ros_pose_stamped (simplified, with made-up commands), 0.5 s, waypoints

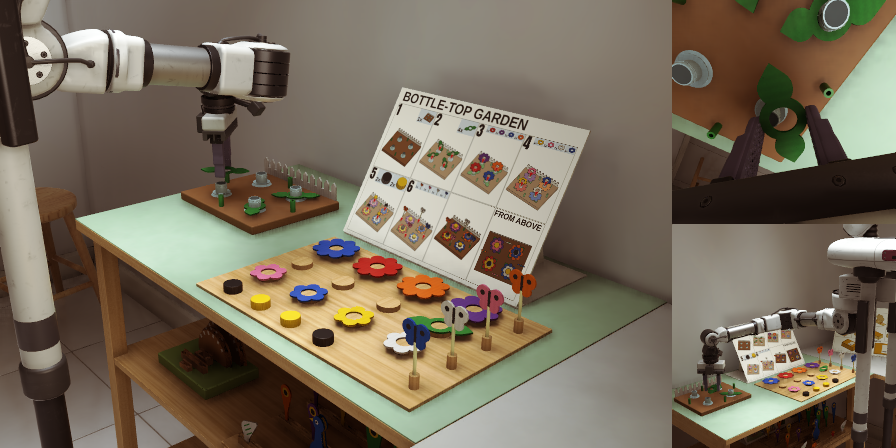R 779 191 86, 1 0 -100, -85 -53 -1, 42. Base. Camera -361 -993 601, 73 57 -37, 61 -79 0
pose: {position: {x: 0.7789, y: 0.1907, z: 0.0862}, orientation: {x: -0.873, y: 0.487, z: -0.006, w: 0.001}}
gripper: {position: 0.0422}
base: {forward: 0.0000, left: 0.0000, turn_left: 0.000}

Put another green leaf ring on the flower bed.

pose: {position: {x: 0.7883, y: 0.2165, z: 0.0619}, orientation: {x: -0.877, y: 0.480, z: -0.007, w: 0.001}}
gripper: {position: 0.0332}
base: {forward: -0.0001, left: -0.0001, turn_left: 0.000}
